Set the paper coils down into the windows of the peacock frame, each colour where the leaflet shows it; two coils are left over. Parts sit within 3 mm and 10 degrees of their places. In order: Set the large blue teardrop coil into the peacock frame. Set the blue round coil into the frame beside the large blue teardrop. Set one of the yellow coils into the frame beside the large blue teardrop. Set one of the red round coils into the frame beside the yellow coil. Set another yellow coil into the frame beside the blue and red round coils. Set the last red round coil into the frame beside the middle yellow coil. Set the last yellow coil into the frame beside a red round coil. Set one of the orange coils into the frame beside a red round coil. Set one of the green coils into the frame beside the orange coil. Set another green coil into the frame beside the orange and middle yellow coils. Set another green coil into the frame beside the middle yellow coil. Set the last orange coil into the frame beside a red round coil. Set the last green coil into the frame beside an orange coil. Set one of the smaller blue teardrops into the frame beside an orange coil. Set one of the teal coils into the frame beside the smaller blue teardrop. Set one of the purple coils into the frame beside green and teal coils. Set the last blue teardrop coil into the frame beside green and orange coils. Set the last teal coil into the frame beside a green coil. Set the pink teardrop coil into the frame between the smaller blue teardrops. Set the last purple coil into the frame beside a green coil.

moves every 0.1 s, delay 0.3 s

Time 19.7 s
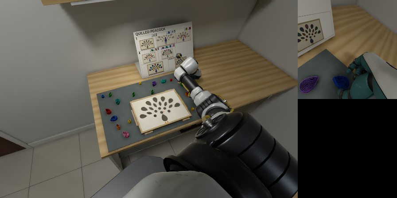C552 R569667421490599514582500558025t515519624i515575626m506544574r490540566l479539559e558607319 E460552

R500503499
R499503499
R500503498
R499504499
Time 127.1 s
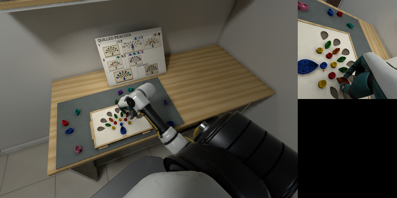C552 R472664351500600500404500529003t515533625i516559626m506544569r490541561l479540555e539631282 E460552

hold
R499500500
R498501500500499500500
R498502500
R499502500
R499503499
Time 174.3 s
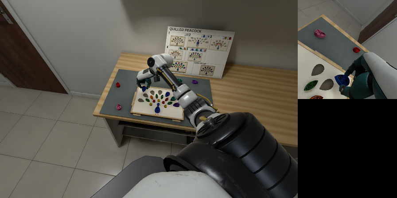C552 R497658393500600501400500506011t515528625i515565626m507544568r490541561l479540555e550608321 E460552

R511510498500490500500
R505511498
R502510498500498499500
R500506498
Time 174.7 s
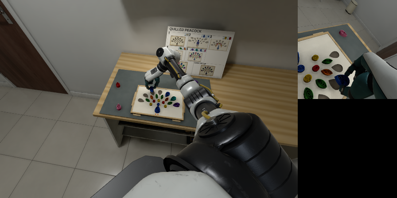C552 R507660393500600500403500475011t515528625i515565626m507544568r490541561l479540555e547604326 E460552

hold
hold
Rt501505499
hold
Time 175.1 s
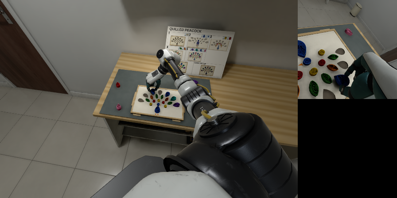C552 R508664393500600500404500472011t515528625i515565626m507544568r490541561l479540555e545604326 E460552

R499499498500501500500
R498500498500502500500
R497501499500503500500
R498501499
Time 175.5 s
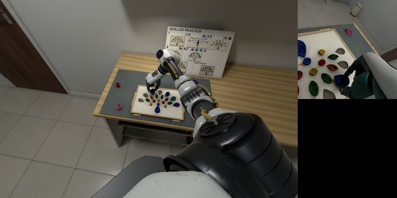C552 R508664393500600500404501473011t515528625i515565626m507544568r490541561l479540555e545604326 E460552

R499502498
R500503498
R500503498
hold
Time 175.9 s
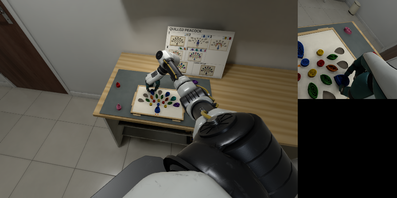C552 R507666393500600500403500475011t515528625i515565626m507544568r490541561l479540555e545605326 E460552

hold
Rt501504499i500496499
Rt500502500i500499500
Rt500499500i500501500
Rt500497500i500503500
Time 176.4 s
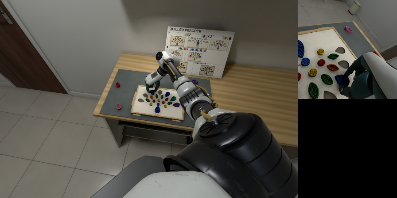C552 R507667393500600500403500475011t515528625i515565626m507544568r490541561l479540555e544605326 E460552

Rt500496500i500506500
Rt500495500i500507500m500500502r500500502l500500502
Rt500498500i500507500m500499503r500499503
Ri500506500m499500505
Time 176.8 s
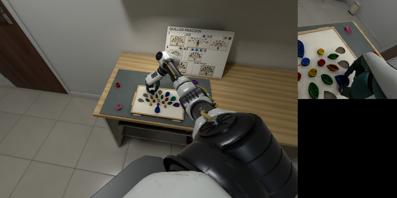C552 R507667393500600500403500475014t515525625i515565626m507544568r490541561l479540555e544605326 E460552

R500498499t500501500i499504500r500500502l500500502
R500492499t500501499r500500502
R500486499i499501500m500500501
R504482500500504500500i500498500m500500501l500499501
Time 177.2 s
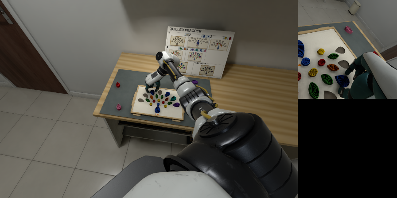C552 R507667393500600500403500475020t515522625i515572625m506543572r490540564l479540557e544605326 E460552

R508483502500509500500i500497500r500500501
R516487507500519500500i500497500
R523490512500527501500
R530493516500534501500
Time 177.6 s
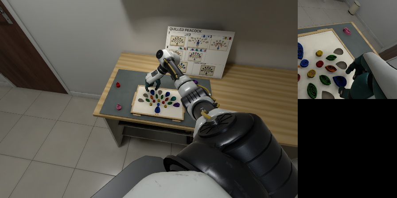C552 R508662394501600500402501479020t515523624i515573625m506543574r490540565l479540559e549604325 E460552

R533494518501538500500i500499500
R534495519501541500500
R534496519501542500500
R534496519500541500500
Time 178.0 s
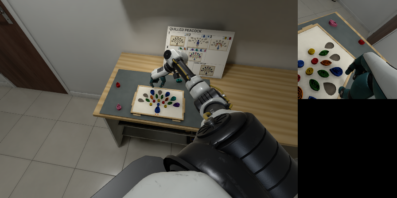C552 R517659399500600499401500516019t515523624i515571626m506543574r490540566l478539559e563602321 E460552

R534497519500541500500
R534498519501541500500
R534499518501541500500
R534500518501540500500
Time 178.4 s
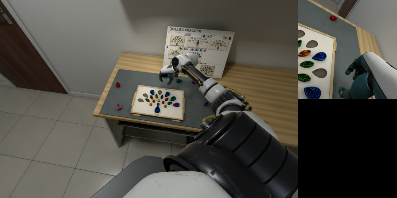C552 R530658407500600499425501566019t515523624i515571626m506543574r490540566l478539559e573599317 E460552

R532501517500539499500
R528503515500534499500
R522506512500527499500
R515512508500519499500
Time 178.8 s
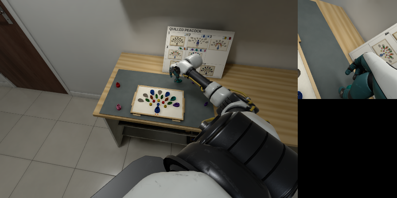C552 R544658415499600500470500595019t515523624i515571626m506543574r490540566l478539559e573601315 E460552

R508516504500512499500
R503512501500506499500
R501504499
hold
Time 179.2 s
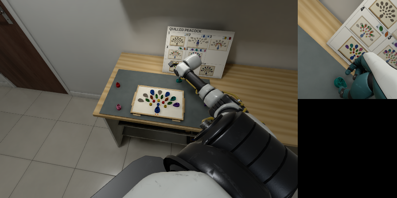C552 R552662420499600500504500600019t515523624i515571626m506543574r490540566l478539559e566605316 E460552

hold
hold
R499499499500501500500t500498501i500502500
R499500499500502500500
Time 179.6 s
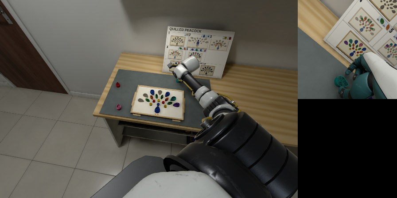C552 R553664420500600500507500600019t515523624i515571626m506543574r490540566l478539559e565606316 E460552

R499505499t500498500i500501500
R499508499
R499508499
R499505499
